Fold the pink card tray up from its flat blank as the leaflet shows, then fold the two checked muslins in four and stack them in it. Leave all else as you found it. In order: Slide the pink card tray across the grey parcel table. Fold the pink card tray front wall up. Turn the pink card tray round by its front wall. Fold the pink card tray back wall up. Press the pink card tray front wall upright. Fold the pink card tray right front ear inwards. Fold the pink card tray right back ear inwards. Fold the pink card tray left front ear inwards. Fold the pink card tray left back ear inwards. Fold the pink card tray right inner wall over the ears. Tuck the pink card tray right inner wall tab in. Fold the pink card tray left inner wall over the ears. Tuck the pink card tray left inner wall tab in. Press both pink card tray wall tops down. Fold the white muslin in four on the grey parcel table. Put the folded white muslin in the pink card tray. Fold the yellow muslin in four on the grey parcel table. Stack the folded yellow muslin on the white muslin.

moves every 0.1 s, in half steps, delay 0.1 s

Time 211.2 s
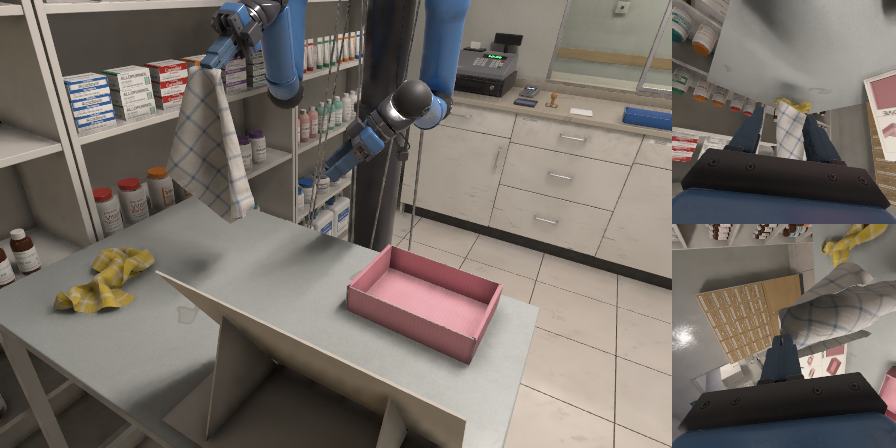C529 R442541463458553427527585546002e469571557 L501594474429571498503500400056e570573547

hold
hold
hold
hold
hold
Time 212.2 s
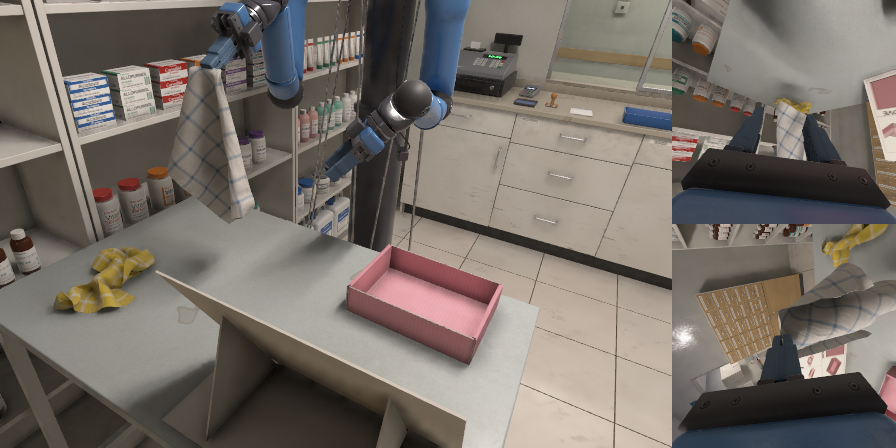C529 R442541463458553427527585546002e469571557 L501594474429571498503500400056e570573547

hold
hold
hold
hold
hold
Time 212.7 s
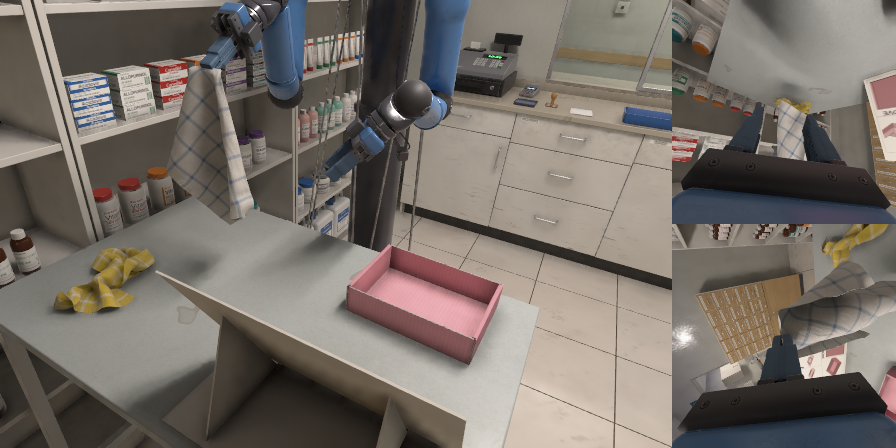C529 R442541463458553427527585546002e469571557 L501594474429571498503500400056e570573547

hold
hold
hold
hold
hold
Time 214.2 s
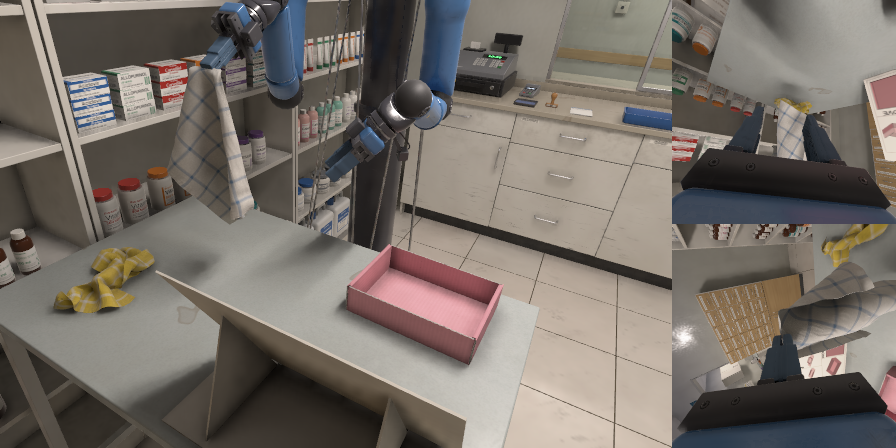C529 R442541463458553427527585546002e469571557 L500594473429570496505499400056e571573548

L472504490494480511500
L466506487491474514492
L465506486492472516500
L463506485492472516496
L463506485490472515500
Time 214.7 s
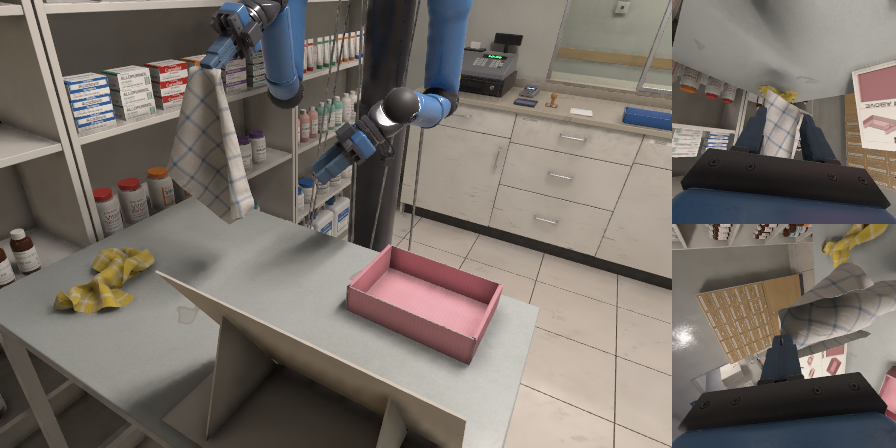C529 R442541463458553427527585546002e469571557 L492596470424561476526495404045e577571552

L466504485489472517496
L466506485490470518500
L466506485492470516497
L467504486490472515500
L469504487490474515497
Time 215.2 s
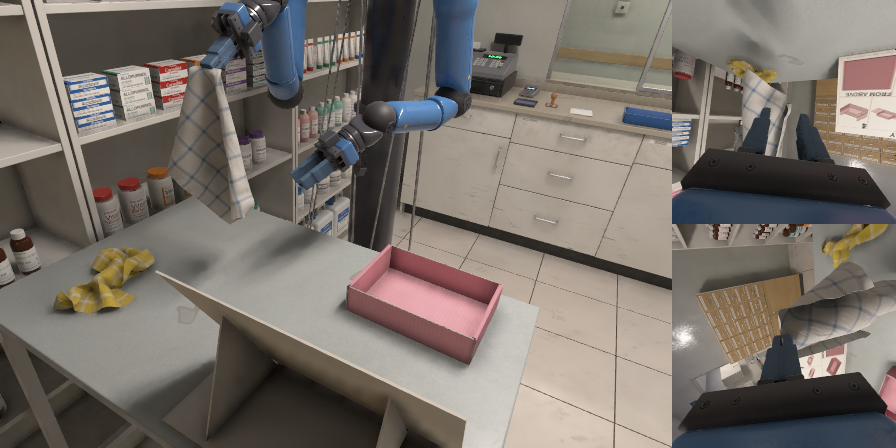C529 R442541463458553427527585546002e469571557 L482598465427546450553492415038e584571548

L469504490491476514500
L472504490493476512500
L473504488494476513496
L473504488493476515500
L472502487491476514497
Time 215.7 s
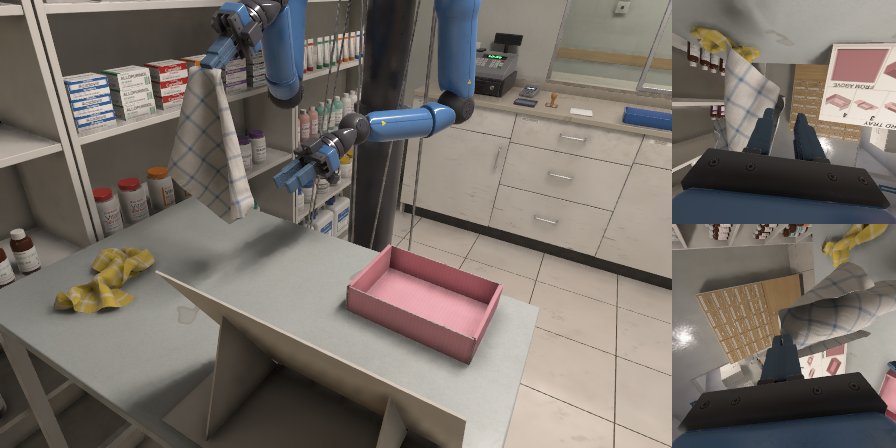C529 R442541463458553427527585546002e469571557 L474599462435533431571494430031e582573539

L472502487490474515500
L472502487490474515500
L478502489493478512500
L485500493495484509500
L493500496498492506500
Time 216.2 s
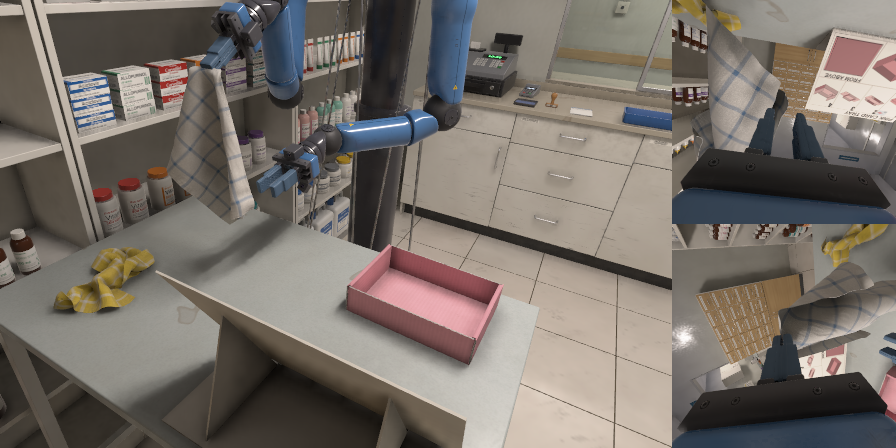C529 R442541463458553427527585546002e469571557 L466600459449519416585499448028e571575532

L500500500499498502497
L502498501500500500497
L502498501500500500497
hold
hold
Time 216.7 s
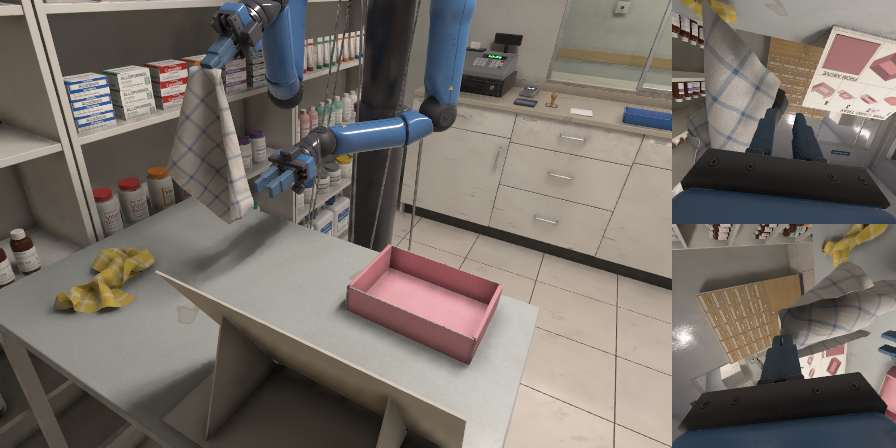C529 R442541463458553427527585546002e469571557 L466600459451517415587500450025e570575532

hold
hold
L500500500
hold
hold
hold
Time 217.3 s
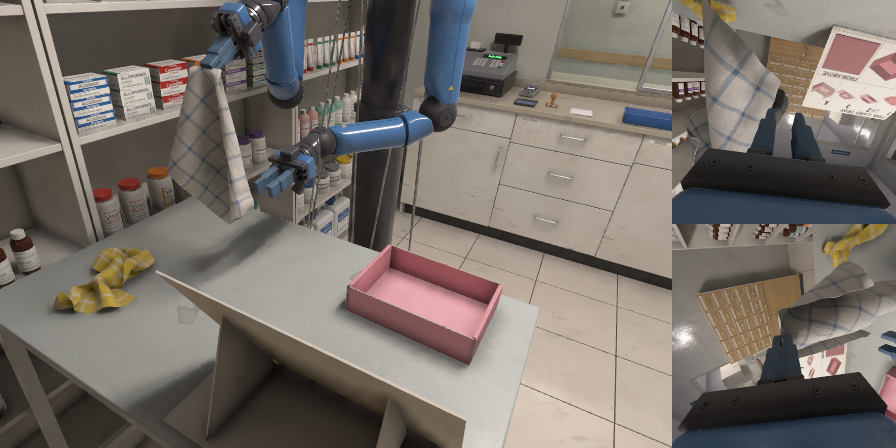C529 R442541463458553427527585546002e469571557 L466600459451517415587500450025e570575532

hold
L498500499
L496500492
L491502482
L486506473
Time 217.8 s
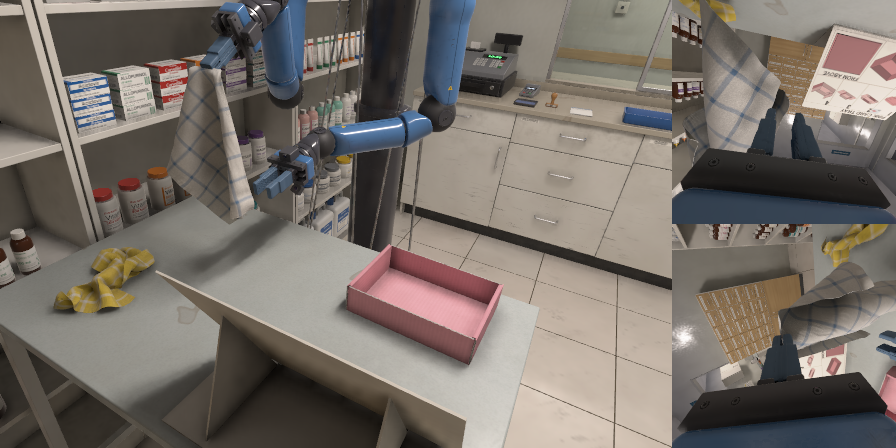C529 R442541463458553427527585546002e469571557 L464600456451517415587500450025e568575532

L483508465
L481508463
L481506463
L486504470
L491504480
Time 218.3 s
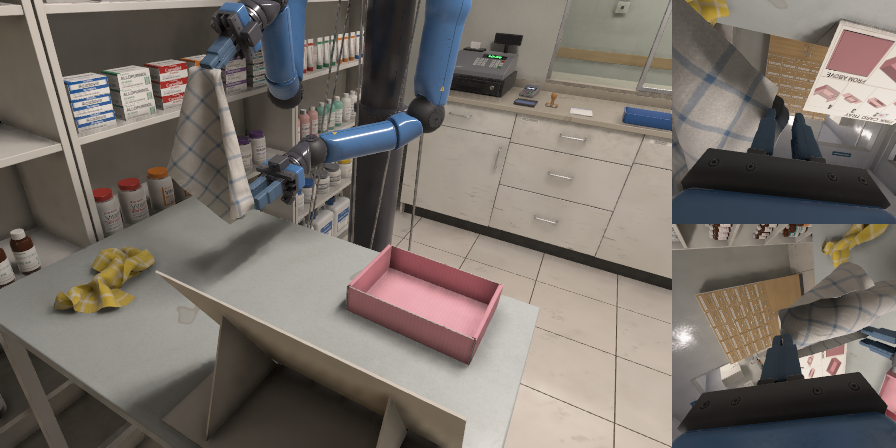C529 R442541463458553427527585546002e469571557 L460602447451517415587500450025e561575529

L495502491
hold
hold
L500498500500500500475
hold
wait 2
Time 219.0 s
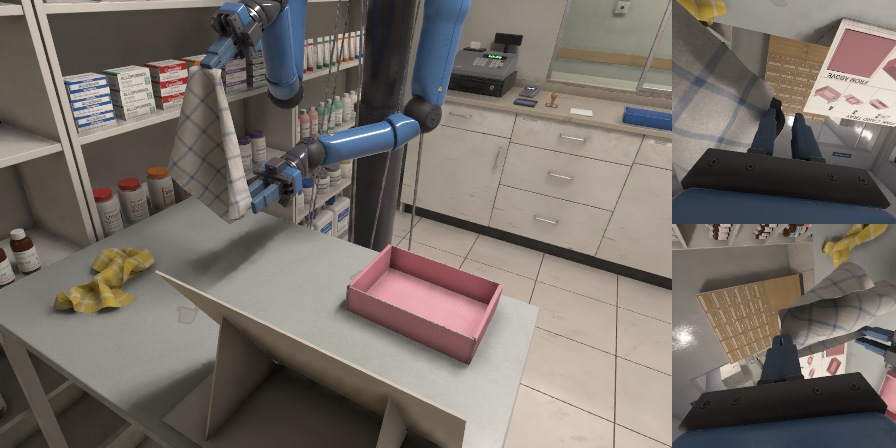C529 R442541463458553427527585546002e469571557 L459603446451517415587500450020e559575528

hold
hold
hold
hold
hold
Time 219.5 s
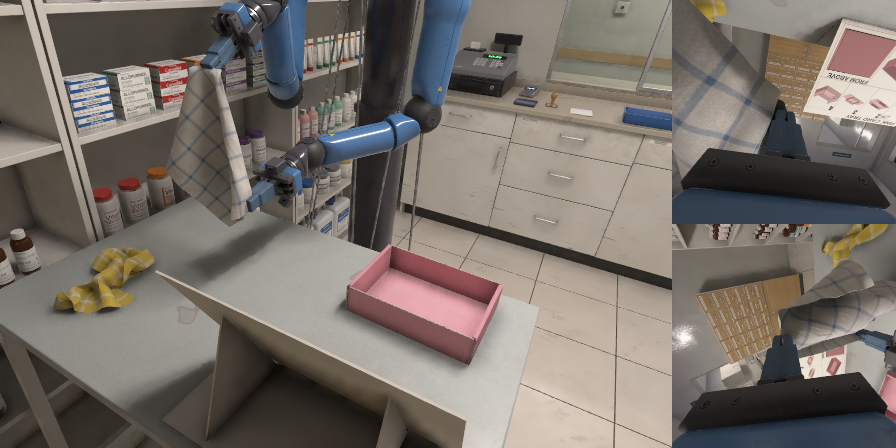C529 R442541463458553427527585546002e469571557 L459603446451517415587500450002e559575528

hold
hold
hold
hold
hold
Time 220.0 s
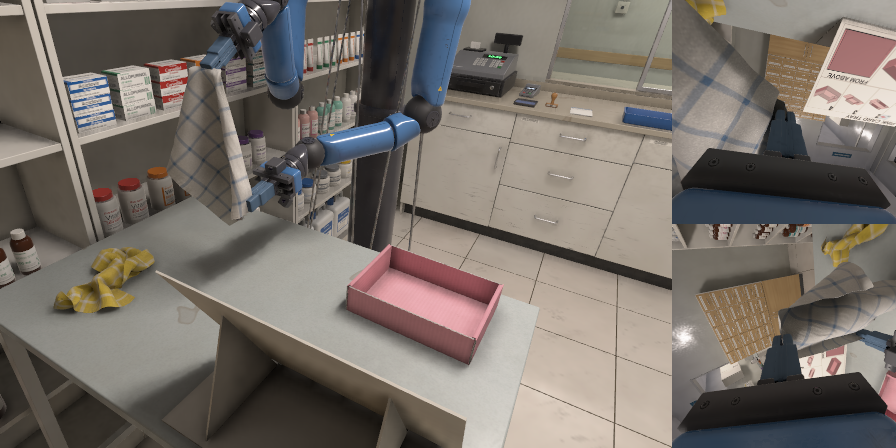C529 R442541463458553427527585546002e469571557 L459603446451517415587500450002e559575528

hold
hold
hold
hold
hold
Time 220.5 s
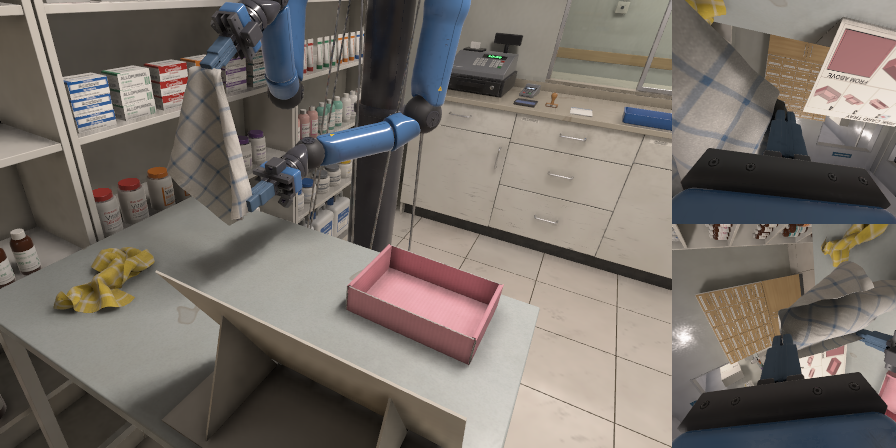C529 R442541463458553427527585546002e469571557 L459603446451517415587500450002e559575528

hold
R499504507501500498500 L509500502499504494500
R500510513 L517500504500508487500
R499516520504500498500 L526500506500510482500
R500520526507500498500 L532498508498514477500
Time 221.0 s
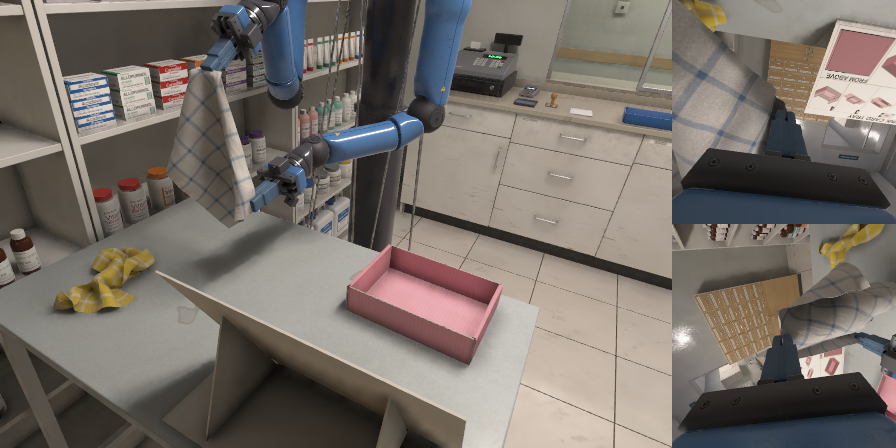C529 R441543466458555428528583548002e469572560 L463603447448522417584492446002e564575530

R500524528508500496500 L535500511498516475500
R500526528507500495500 L534498510498516475500
R500524526507500495500 L532496508498514475500
R498526524507500495500 L532496508498514475500
R500528526507500495500 L532496508498516475500
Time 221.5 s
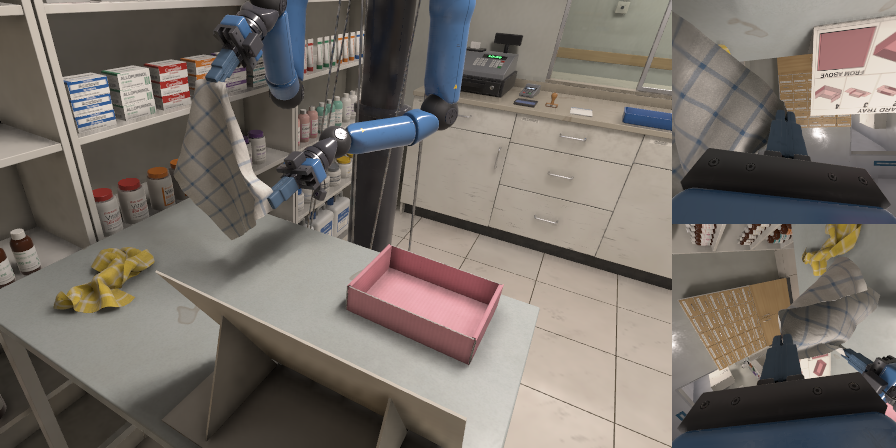C529 R441551474461562432531578554002e469573567 L473602450443535426569471433002e573574536

R501528527507500498500 L532496511496516473500
R501526524507500498500 L531494513496516473500
R501526524507500495500 L529494511498516475500
R502528525507500495500 L529494511498516475500
R504530524508500496500 L529496511498516475500
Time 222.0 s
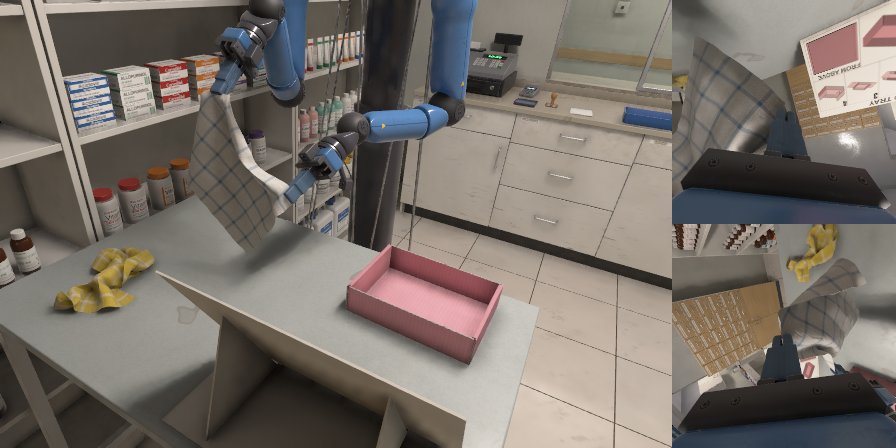C529 R442558480463567436534574558002e469575575 L481601453442546433551456426002e578573541

R502530523508502496500 L528494510498516475500
R502530523505500497500 L528494513499516473500
R505530522505500497500 L528494513499514473500
R505530522507500495500 L528492513498514475500
R506532524507500495500 L527492515498516475500
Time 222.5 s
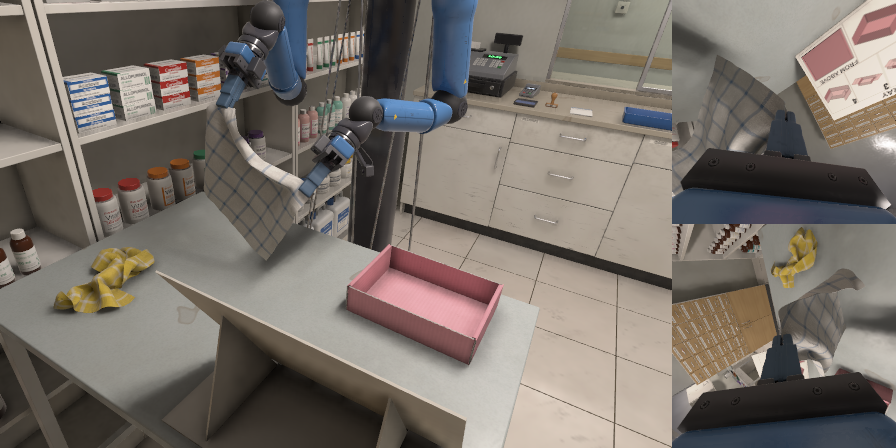C529 R443567487466573441537568563002e470575583 L489599457446561441524445420002e580572544

R508532522508500496500 L525492513498516475500
R506532521508500496500 L525490513498516475500
R506532521507500495500 L525490513498516475500
R507532519507500495500 L525492513498514475500
R509532520507500495500 L524490515498514475500
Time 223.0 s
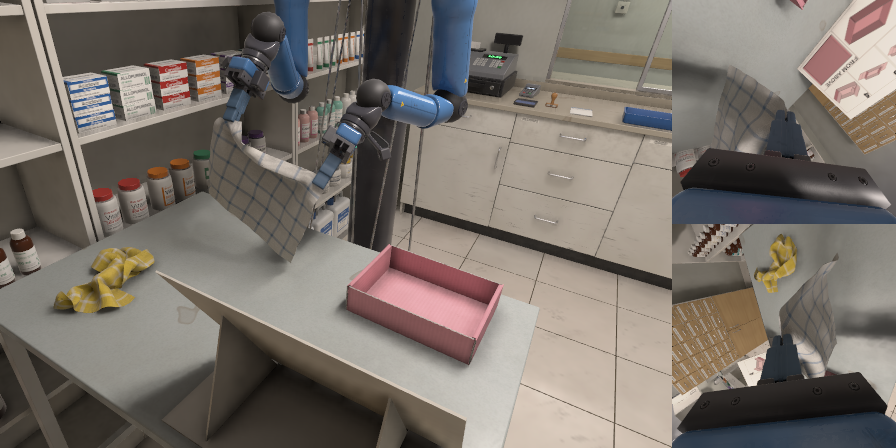C529 R444576493469578445539563567002e471575590 L496596460453571447501440420002e580572546

R509532520505500497500 L523490516499516473500
R509534520507500498500 L521490515499516473500
R510534519508500496500 L521490515498514475500
R512534517507500495500 L521488515498514475500
R512534517507500495500 L520488517498516475500
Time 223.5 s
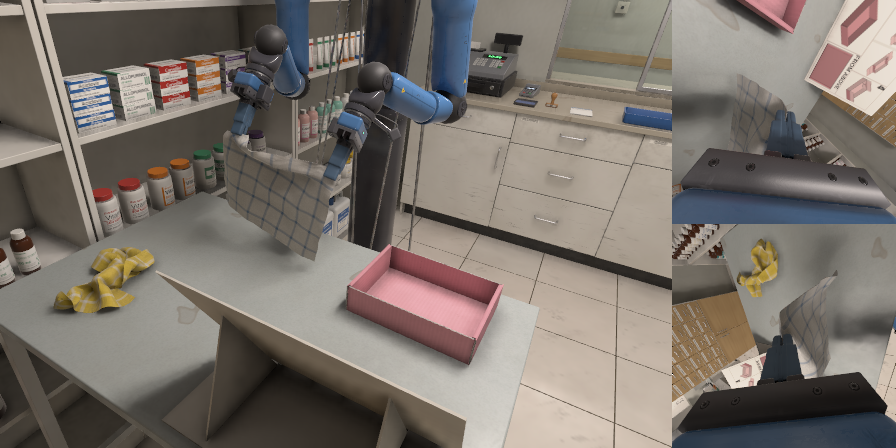C529 R447585498471582450541557571002e472574597 L502593465465580452474442423002e579573544

R512532517507500495500 L519490518499516476500
R510526513505500497500 L516490516498512480500
R507518511504500498500 L509492510499508486500
R503510505 L505496504
hold
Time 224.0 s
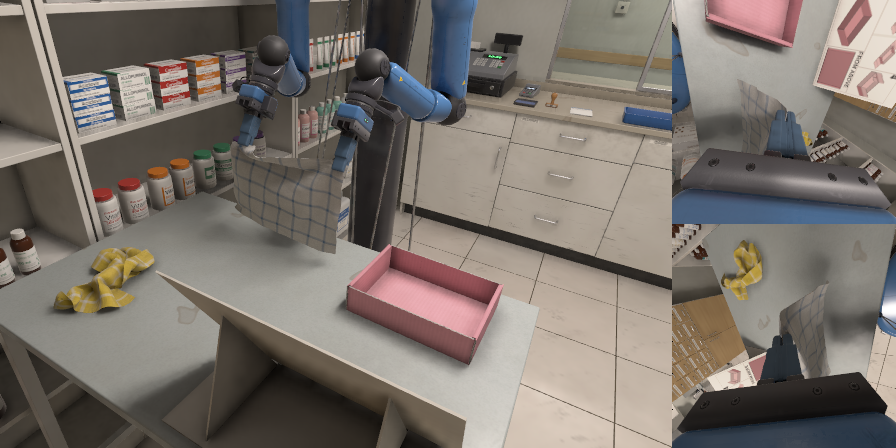C529 R449592501473585454543553573002e472573601 L506591468473585454458447427002e578573542

L500502500501500498500
hold
hold
L500498500
hold
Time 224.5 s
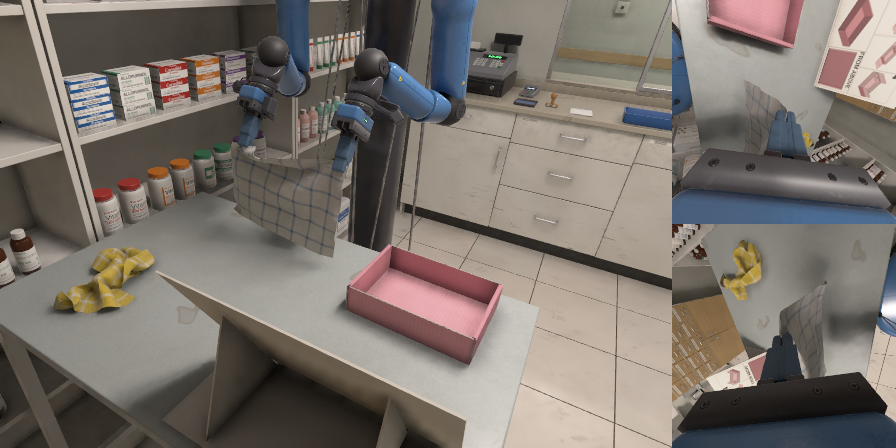C529 R449592501473585454543553573002e472573601 L506591468474585454457447426002e578573542

hold
hold
hold
hold
hold
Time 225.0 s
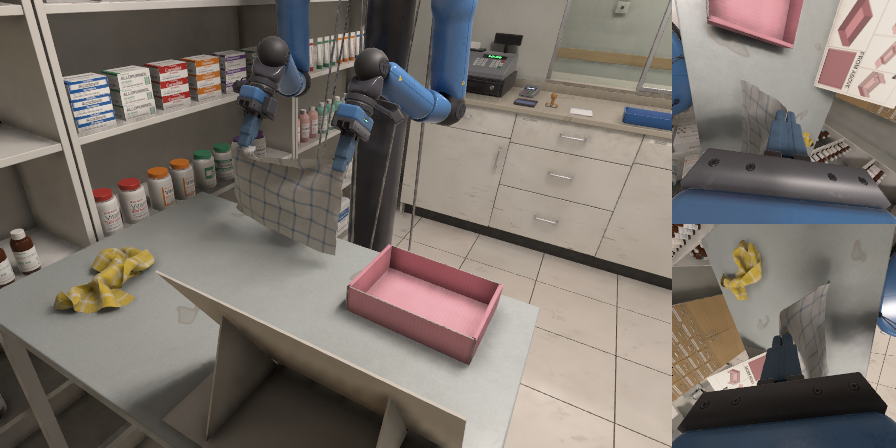C529 R449592501473585454543553573002e472573601 L506591468474585454457447426002e578573542

hold
hold
hold
hold
hold
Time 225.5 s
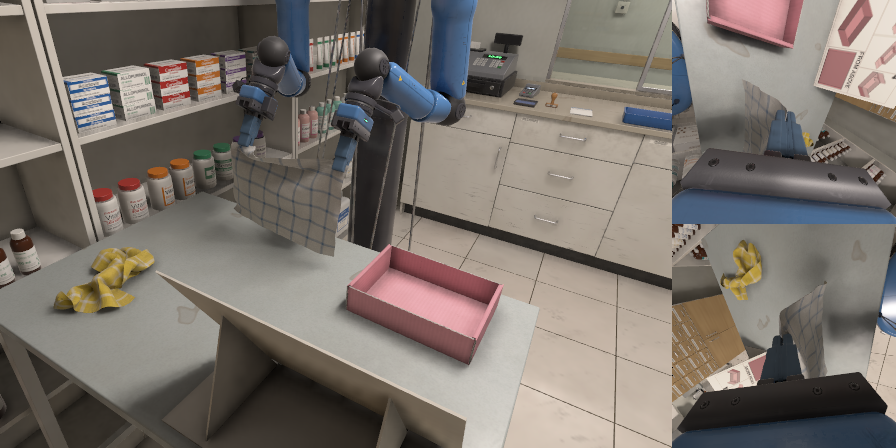C529 R449592501473585454543553573002e472573601 L506591468474585454457447426002e578573542

hold
hold
hold
hold
hold
R500502503501496493500 L502502501501500498500
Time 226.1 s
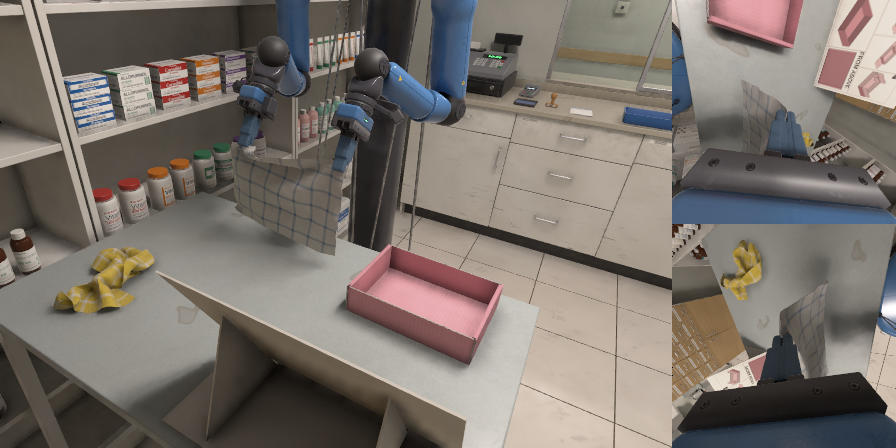C529 R449592501473585454543553573002e472573601 L506591468474585454457447426002e578573542

R502506504500494487500 L505504504505500497500
R502510507501492480500 L505504507509500495500
R504512508500490474500 L505504507512500492500
R502512507500488472500 L505506507512502492500
R504514508500488472500 L506508508514502493500
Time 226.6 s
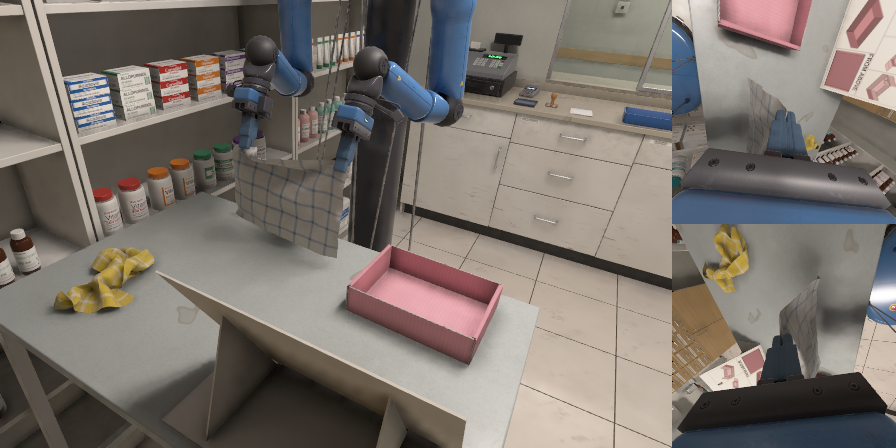C529 R450594503492588453546545577002e476573601 L507592469478589461455455423002e575574540

R502514510500488472500 L508508506514500493500
R502512510502488473500 L506508505512500492500
R503514505502490473500 L503510505513500490500
R502514501500492472500 L502512501515500492500
R499516502502494470500 L500516500515500492500
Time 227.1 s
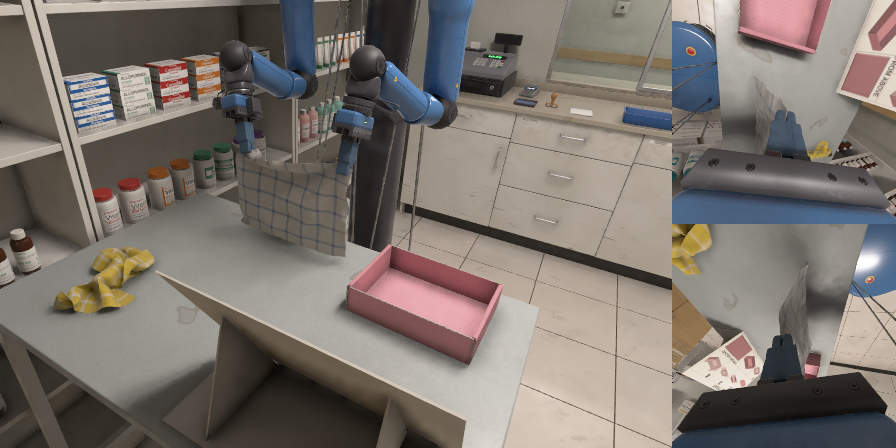C529 R451598505521586454548532582002e477574595 L508595471484595473452468418002e569575535

R499516502503494471500 L500516500513500490500
R500514500500494472500 L500514500512500492500
R500516497502494473500 L498514499514500493500
R493522489504496480500 L493520489512500495500
R487526479505498488500 L489528478509500495500
